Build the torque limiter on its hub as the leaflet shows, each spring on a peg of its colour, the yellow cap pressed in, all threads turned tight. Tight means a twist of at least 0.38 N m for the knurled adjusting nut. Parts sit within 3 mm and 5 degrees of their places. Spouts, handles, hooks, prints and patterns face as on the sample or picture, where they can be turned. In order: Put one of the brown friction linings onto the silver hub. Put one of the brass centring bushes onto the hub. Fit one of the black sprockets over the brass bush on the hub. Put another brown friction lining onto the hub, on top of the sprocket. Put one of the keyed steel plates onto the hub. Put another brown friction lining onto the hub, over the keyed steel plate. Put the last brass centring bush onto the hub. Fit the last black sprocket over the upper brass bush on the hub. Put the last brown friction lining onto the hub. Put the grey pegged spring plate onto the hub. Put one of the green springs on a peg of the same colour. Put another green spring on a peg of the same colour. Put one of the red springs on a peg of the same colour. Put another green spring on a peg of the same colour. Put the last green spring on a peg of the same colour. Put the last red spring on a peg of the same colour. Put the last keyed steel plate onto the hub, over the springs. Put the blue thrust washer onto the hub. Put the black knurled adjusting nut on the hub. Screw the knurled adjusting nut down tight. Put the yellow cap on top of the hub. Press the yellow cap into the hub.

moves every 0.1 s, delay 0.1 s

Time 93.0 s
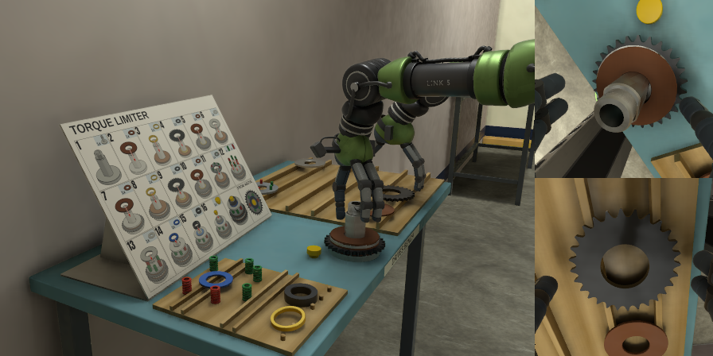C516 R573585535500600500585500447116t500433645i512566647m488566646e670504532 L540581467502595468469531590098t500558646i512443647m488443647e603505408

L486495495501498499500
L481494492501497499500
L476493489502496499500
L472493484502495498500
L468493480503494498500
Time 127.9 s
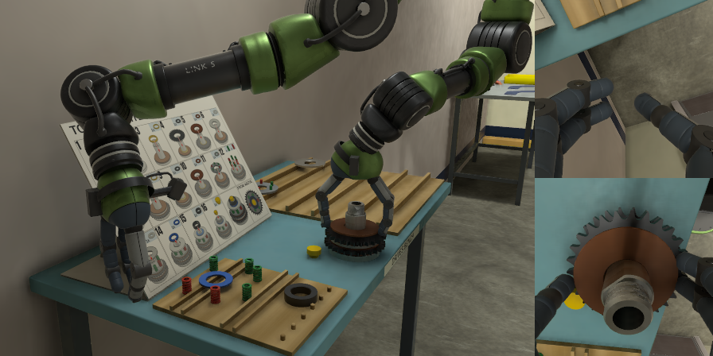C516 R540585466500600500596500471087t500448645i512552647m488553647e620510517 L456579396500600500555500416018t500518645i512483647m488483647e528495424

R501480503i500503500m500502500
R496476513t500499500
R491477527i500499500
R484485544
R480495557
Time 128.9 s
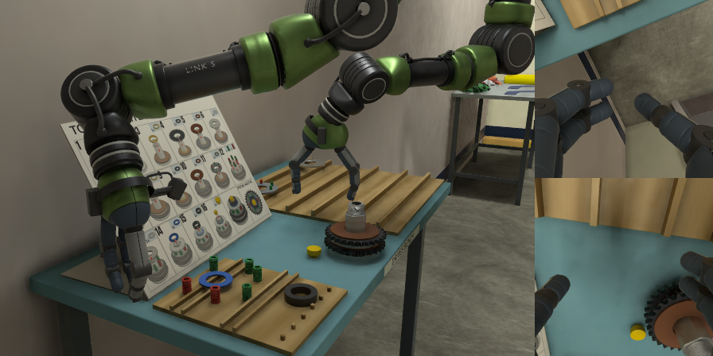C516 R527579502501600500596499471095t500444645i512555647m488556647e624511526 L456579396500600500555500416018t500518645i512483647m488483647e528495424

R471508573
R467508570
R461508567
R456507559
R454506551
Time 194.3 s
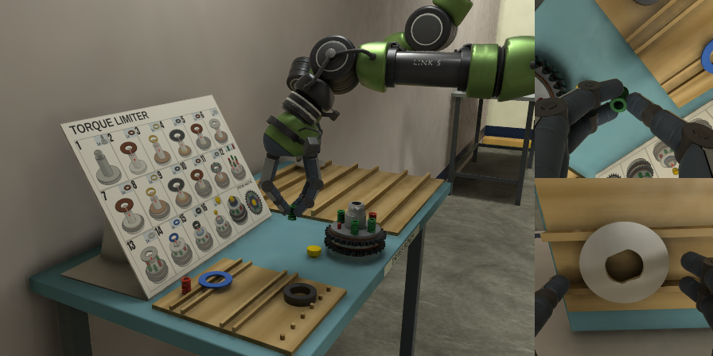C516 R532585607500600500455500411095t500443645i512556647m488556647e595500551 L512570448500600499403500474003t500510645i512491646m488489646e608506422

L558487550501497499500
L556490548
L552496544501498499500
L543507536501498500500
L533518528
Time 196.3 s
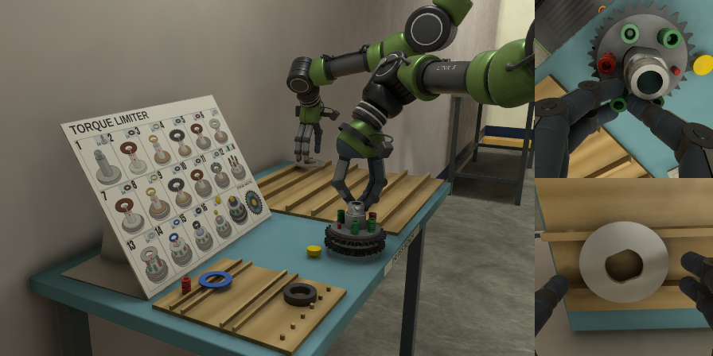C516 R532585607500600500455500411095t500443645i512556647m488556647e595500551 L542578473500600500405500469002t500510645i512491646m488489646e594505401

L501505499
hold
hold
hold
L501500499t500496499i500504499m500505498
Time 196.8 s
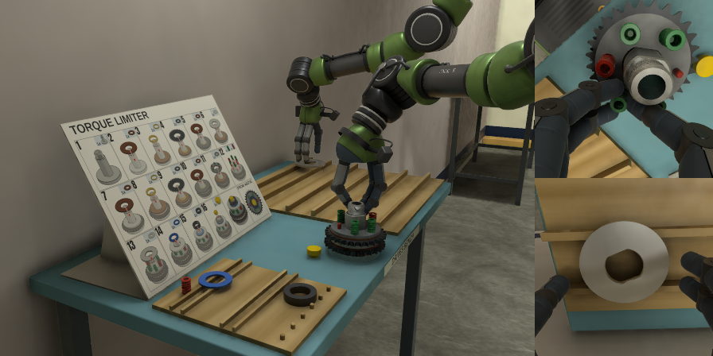C516 R532585607500600500455500411095t500443645i512556647m488556647e595500551 L542580473500600500405500469002t500510645i512491646m488489646e594505402

L501501499t500499499i500501499m500502499
Lt500501500i500499500m500499500
Lt500502500i500498500m500498500
Lt500503500i500497500m500496500
Lt500503500i500497500
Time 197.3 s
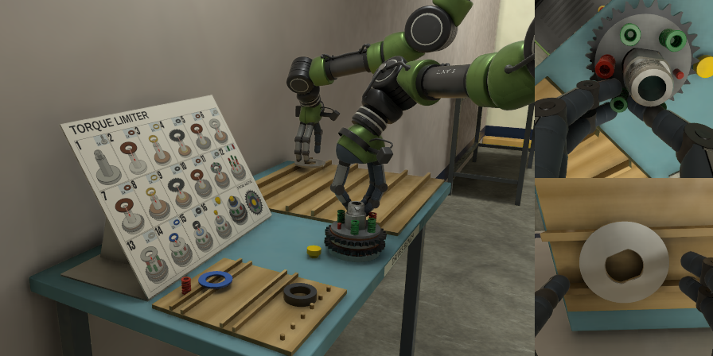C516 R532585607500600500455500411095t500443645i512556647m488556647e595500551 L542580473500600500405500469006t500511645i512489647m488487646e594505402

L501498500t500503500i500497500m500497500
L501495500m500499500
L501491500t500502500m500501500
L501488499
L501482499500497500500i500499500m500501500
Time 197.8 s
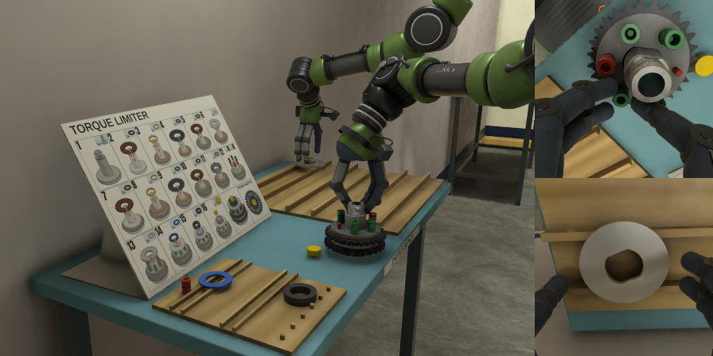C516 R532585607500600500455500411095t500443645i512556647m488556647e595500551 L542578473500600500405500469012t500515645i512486647m488485646e594505401

L500476499500494500500t500501500
L496467497500486500500i500499500m500499501
L490462492500478500500
L474470481500468500500
L459484469500462500500t500501501
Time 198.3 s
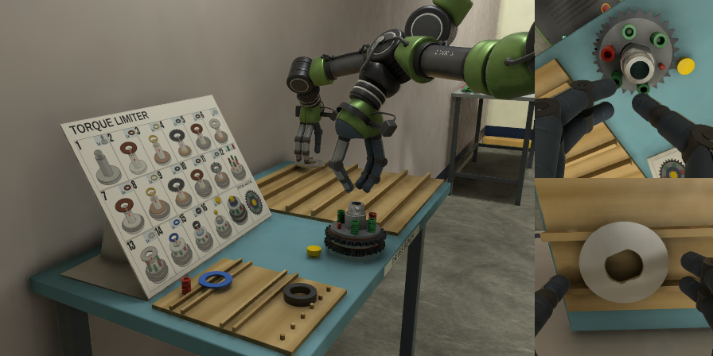C516 R532585607500600500455500411095t500443645i512556647m488556647e595500551 L540567472500600500412500453014t500516645i512485647m488484647e594505402

L446500461500457500500
L440511456499455500500
L438517454499453500500
L437519453499453501500
L436519452499453501500
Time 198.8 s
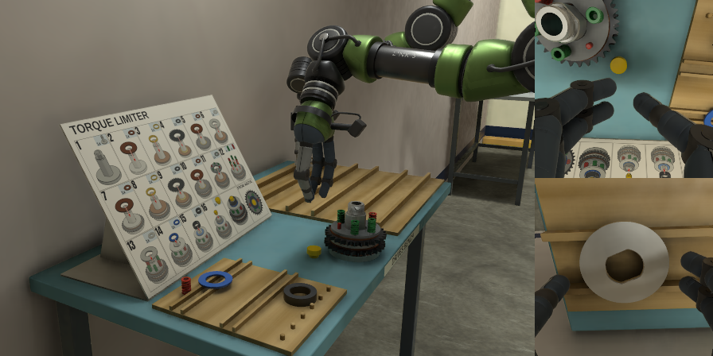C516 R532585607500600500455500411095t500443645i512556647m488556647e595500551 L518568457501600501455501411015t500517646i512485647m488484647e596509419

L436519452499453501500
L436519452499453500500
L437519452499453500500
L440519454499455500500
L444517457499457500500
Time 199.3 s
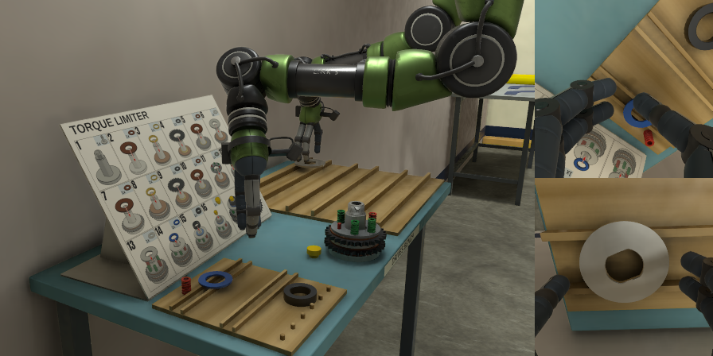C516 R532585607500600500455500411095t500443645i512556647m488556647e595500551 L491576438501600501520501402015t500517646i512485647m488484647e574511434

L451515463499463501500
L459513468499468501500
L470512476499476501500
L480511483499482500500
L489508491500489500500
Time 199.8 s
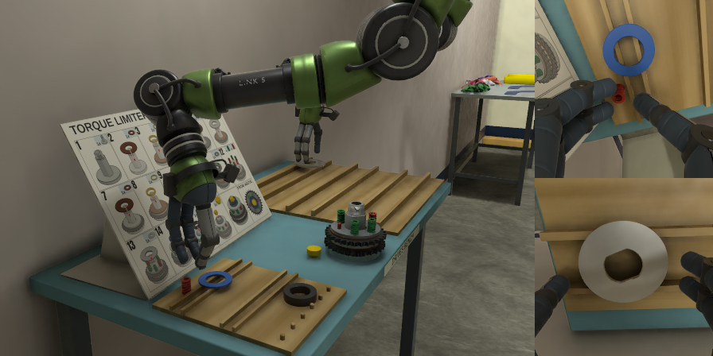C516 R531585607500600500455500411095t500443645i512556647m488556647e595501551 L472583425500600500563500422015t500517646i512485647m488484647e546505434

hold
hold
hold
hold
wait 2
L501503501t500501500i500498500m500499500
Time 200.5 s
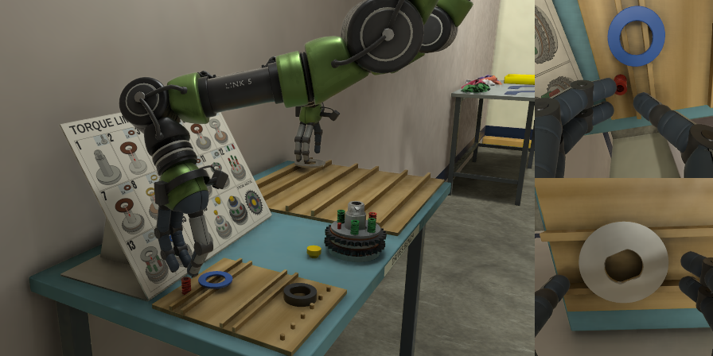C516 R532585607500600500455500411095t500443645i512556647m488556647e595501551 L470585423500600500568500427015t500517646i512485647m488484647e540502433

L502508501
L502512501
L502514501
L501513500
L501511500
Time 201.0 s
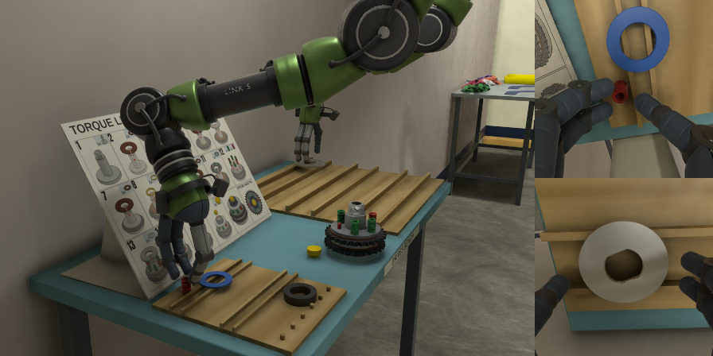C516 R532585607500600500455500411095t500443645i512556647m488556647e595501551 L470589424500600500568500427017t500518646i512483647m488484647e538502433

hold
hold
L501500500
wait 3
L501500500t500494500i500505500m500506500
L501500500499500500500
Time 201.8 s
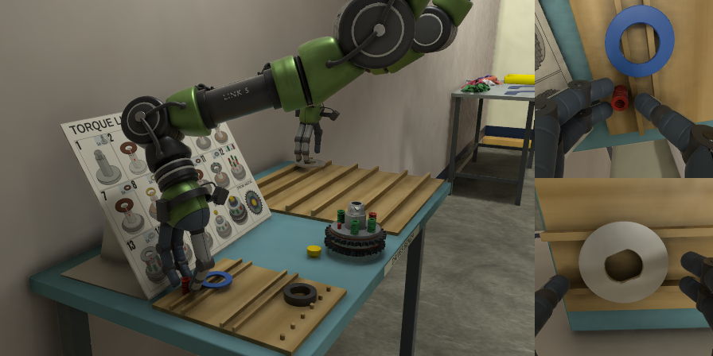C516 R532585607500600500455500411095t500443645i512556647m488556647e595501551 L470591424500600500568500427017t500518646i512483647m488484647e538501433

Lt500494500i500506500m500506500
Lt500494500i500506500m500507500
Lt500498500i500506500m500507500
Lt500497499i500502499m500502499
Lt500494497i500503498m500504497
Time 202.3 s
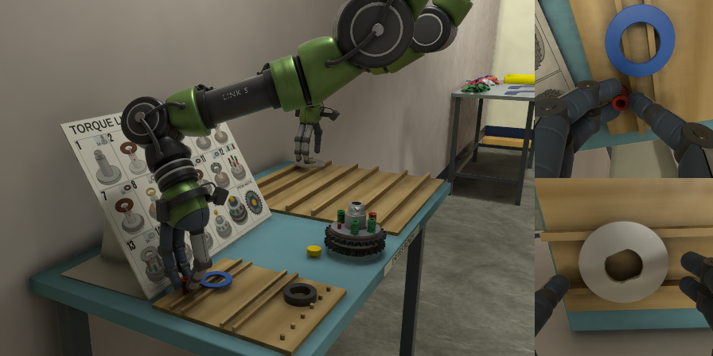C516 R532585607500600500455500411095t500443645i512556647m488556647e595501551 L470591424500600499568499427005t500512647i512489648m488491648e537501434

L501498500500499501500t500490495i500505497m500505496
L502492500500495503500t500490495i500506497m500507496
L504486501500490506500t500491496i500507497
L511482506501483510500m500508497
L522481512502476513500
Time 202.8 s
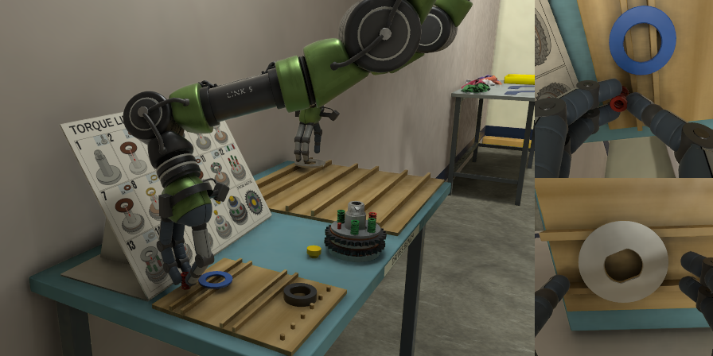C516 R531585607500600500455500411095t500443645i512556647m488556647e595501551 L470588424495600499575504434003t500510645i512490646m488490646e542503433

L534482520505468515500
L543484526508463515500
L548487530512459512500
L550489532514457509500
L551490533516456504500
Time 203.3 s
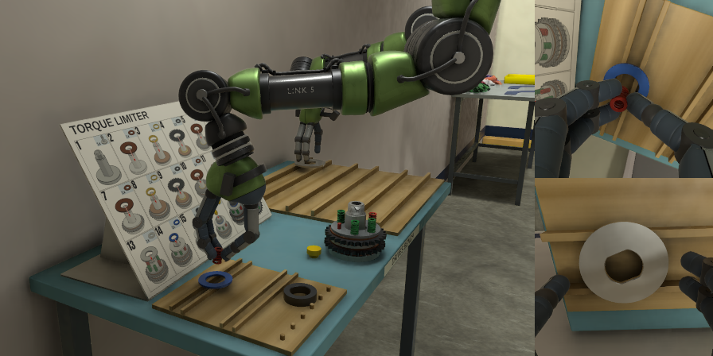C516 R532585607500600500455500411095t500443645i512556647m488556647e595501551 L486582434475597503595525481003t500510645i512490646m488490647e569511432

L551491533516456501500
L551491533517456498500
L551491533517456496500
L551491533516456493500
L550491533514456491500
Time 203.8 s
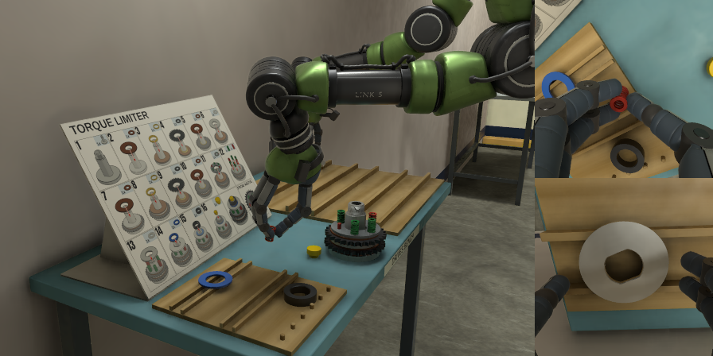C516 R532585607500600500455500411095t500443645i512556647m488556647e595500551 L505579446473596507589522539003t500510645i512490646m488490647e588511432

L549491533511456487500
L548491532507457484500
L544492530503460483500
L539493527500464483500
L531494521498471486500
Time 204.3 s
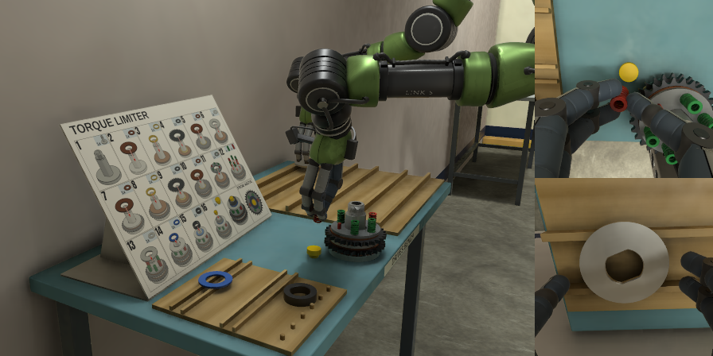C516 R532585607500600500455500411095t500443645i512556647m488556647e595500551 L525575459488599505552502585003t500510645i512490646m488490647e606508429

L524495516497477489500
L515497510
L508498505499493497500
hold
hold
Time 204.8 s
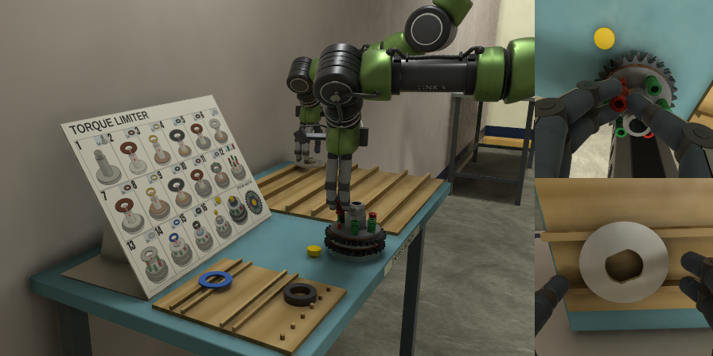C516 R532585607500600500455500411095t500443645i512556647m488556647e595500551 L533574464500600500529500596003t500510645i512490646m488490647e610506423

L501500499
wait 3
L501500499
hold
Lt500493498i500507497
hold
hold
R502503500 L499503500499500500500
